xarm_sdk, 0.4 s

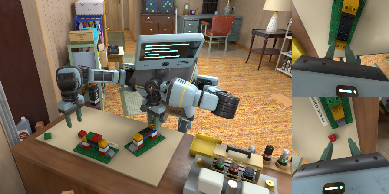R 634 -246 121, 0 0 -100, 100 -10 0, 48. L 450 75 90, 0 0 -100, -34 -94 0, 30. Base. Camera 1234 415 682, -80 -39 -46, -44 90 0
right.set_servo_cartesian([633.8, -245.9, 121.2, 179.8, -0.2, 84.3])
right.set_gripper_position(374)
left.set_servo_cartesian([450.3, 75.2, 89.7, -180.0, -0.1, -19.9])
left.set_gripper_position(235)
base.move(0.0, 0.0, 0.0)

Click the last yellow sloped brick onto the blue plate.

right.set_servo_cartesian([666.3, -349.2, 94.6, 180.1, -0.1, 56.6])
left.set_servo_cartesian([450.5, 75.4, 89.8, -180.0, -0.1, -19.8])
left.set_gripper_position(1)
base.move(0.0, -0.1, 0.0)
